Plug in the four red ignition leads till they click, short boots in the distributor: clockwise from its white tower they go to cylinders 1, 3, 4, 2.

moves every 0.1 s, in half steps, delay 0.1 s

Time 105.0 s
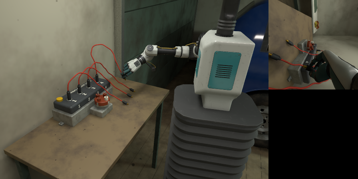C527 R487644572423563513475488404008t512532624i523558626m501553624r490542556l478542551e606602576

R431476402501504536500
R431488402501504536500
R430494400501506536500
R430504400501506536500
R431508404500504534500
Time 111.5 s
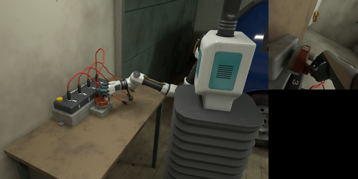C527 R453651527404519522476486404008t509536624i517561627m500556626r490542556l478542551e581645520

hold
hold
hold
hold
hold
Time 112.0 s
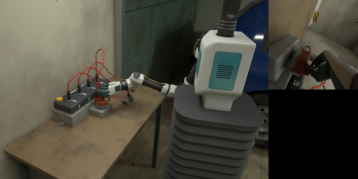C527 R453652526404520522476486404008t509536624i518561627m500556626r490542556l478542551e581645520

R501520497
R501514497
R499506498
R497498499
R497492499
hold
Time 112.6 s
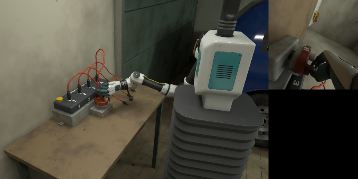C527 R453652527405521521476486404008t510535624i518561627m500555625r490542556l478542551e581645520

hold
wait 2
Ri502476491
Rt508527488i502479492m505488493r500500501l500499501
R499496498t506511496i504490496m505499497r500499504l501498503
Rt504494500i503505499m504511500r500498508l501499505
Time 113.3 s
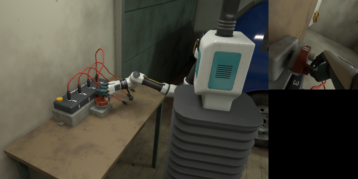C527 R453651527405522521475487404008t511535624i519560627m502555625r490542556l478542551e581645520

Rt502489500i502510498m501514500r500499505l501498506
Rt502488501i501510499m501515501
Rm501508500r500500502l500498503
Rt500497500i500502500m500502500l500500502
Rr500500502
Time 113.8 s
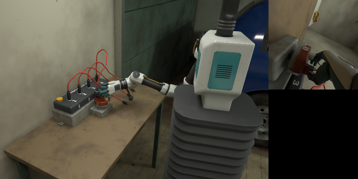C527 R453651527405522521476486404033t515523624i524570625m506571625r490541563l479539558e581645520

Rt500501500r500500502
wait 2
R503498497
R516494496
R534490494
R550490502500498496500
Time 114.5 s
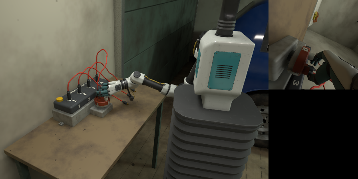C527 R455651526405522521476486404032t515524624i524570625m506570625r490541566l479539559e582645520

R557496515501496485500
R558502534499492475500
R555508550500490466500t500501500i500499500
R554512559500488461500t500504499m500499500
R553514561500488460500t500510498i500495499m500496499r500500498l500500498
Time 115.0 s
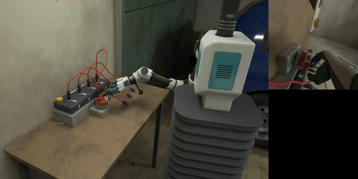C527 R469653534409539516479491403031t515524624i524570625m506570625r490541566l479539559e592643531

R555514560500488460500t500504499i500498500m500498500r500499500l501500500
R556516562500490460500t500509498i499495499m500496499r500500498l500500498
R556516562500488460500t499494502i500502501m500501501r500500501l500500501
R556516564500488460500r500500501l500500501
R556514564500488460500t500493502
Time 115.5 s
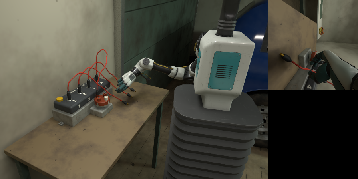C527 R484659551429570507488497401025t515528624i523568625m506568625r490540565l478539559e596628557

R552514559500488460500t500497500
R549514556500488460500
R546514553500488460500
R540518549500490461500
R531522542500492466500
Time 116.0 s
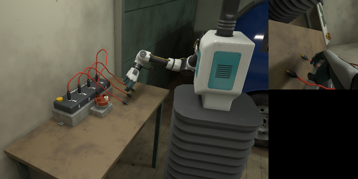C527 R497663564454589501496499400029t515525624i524569626m506569625r490540566l479539560e592622563

R520528531502494476500
R510532520
R504532509
R499522503500500500500
R497512499
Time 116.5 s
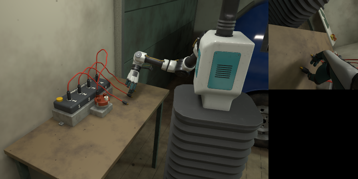C527 R500671571466594500500500400029t515525624i524569626m506569625r490540566l479539560e584623561

hold
hold
hold
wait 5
R497506499501502504500
R494518500501504508500
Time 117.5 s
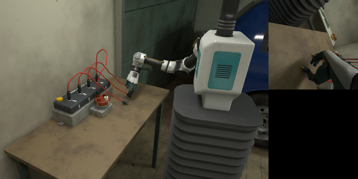C527 R500673571466594500500500400029t515525624i524569626m506569625r490540566l479539560e583624560

R492524501502504510500
R492522501502504510500
R493518498501504508500
R497514497
hold
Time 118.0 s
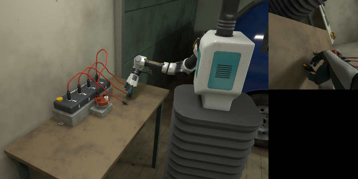C527 R498678571460592502496500400029t515525624i524569626m506569625r490540566l479539560e584625558

R499500498501500502500
hold
Rt500506500i500494500m500495500
hold
R501496497i500494500m500495500
